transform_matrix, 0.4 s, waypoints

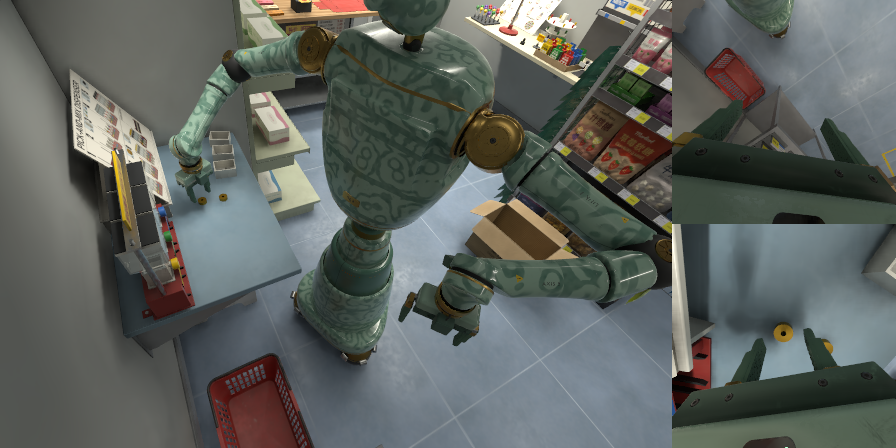R 347 -495 807, 0 0 -100, -98 -18 0, 54. L 295 357 1025, 0 -1 -100, -34 94 -1, 110. Base. Camera 679 347 1680, -52 -37 -77, -68 73 10
right matrix: 0.176 -0.984 -0.001 0.347 -0.984 -0.176 -0.005 -0.495 0.005 0.002 -1.000 0.807; gripper: 0.054
left matrix: -0.940 -0.342 0.000 0.295 -0.342 0.940 -0.007 0.357 0.002 -0.006 -1.000 1.025; gripper: 0.110
base: 0.000 0.000 0.000

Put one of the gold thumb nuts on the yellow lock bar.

right matrix: 0.184 -0.983 0.004 0.348 -0.983 -0.184 0.006 -0.495 -0.005 -0.005 -1.000 0.773
